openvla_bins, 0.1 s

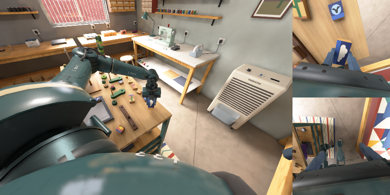R 375 154 194, 0 72 69, 77 44 -46, 110. L 32 39 658, 1 72 69, 100 2 -4, 39. Base. Head 39 44. Camera 564, 0 -72 -69

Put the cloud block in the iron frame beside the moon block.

128 128 128 128 128 128 255 112 124 125 128 123 123 69 128 128 128 128 128
